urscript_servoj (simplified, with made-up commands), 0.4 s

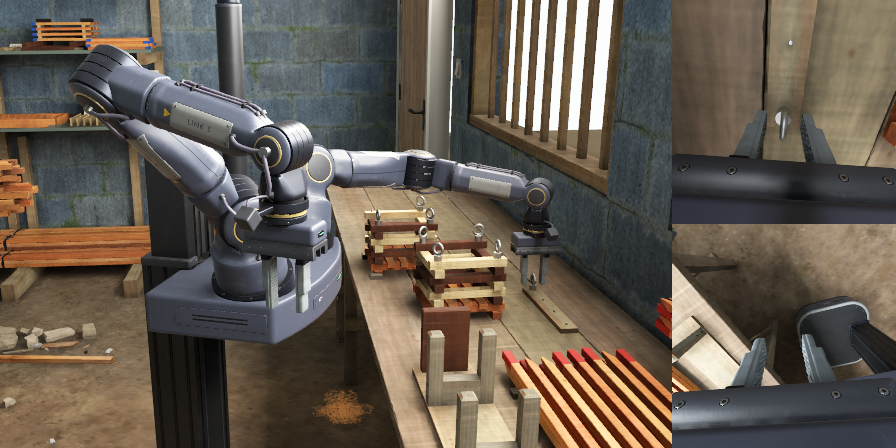R joints -42 -28 -65 113 -45 76 87, 241 -466 283, 0 0 -100, -99 16 0, 38. L joints 48 82 73 56 -94 83 -62, 591 411 39, 0 0 -100, -94 -34 0, 36. Torso joints 568. Base. Camera 569 -1402 670, -25 93 -27, 97 26 -1
right: servoj([-0.7356, -0.4892, -1.1417, 1.9690, -0.7925, 1.3187, 1.5249])
right: rq_move(167)
left: servoj([0.8437, 1.4252, 1.2751, 0.9776, -1.6365, 1.4509, -1.0907])
left: rq_move(172)
set_torso([0.568])
set_base([0.000, 0.000, 0.0000])

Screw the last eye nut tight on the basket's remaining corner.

left: servoj([0.8428, 1.4250, 1.2746, 0.9744, -1.6358, 1.4517, -1.0929])
left: rq_move(255)
set_base([0.000, 0.000, 0.0001])
